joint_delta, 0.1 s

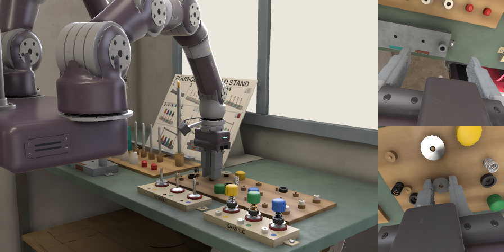R joints -22 61 16 65 1 38 22, 518 3 30, -1 1 -100, 0 -100 -1, 28. L joints 20 16 25 104 0 35 -20, 396 311 190, 0 0 -100, 0 -100 0, 94. Torso joints 745. Base. Camera -360 -944 385, 63 75 -17, 76 -65 -1

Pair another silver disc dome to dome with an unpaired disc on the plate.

R501493501505500501499472 B500500500
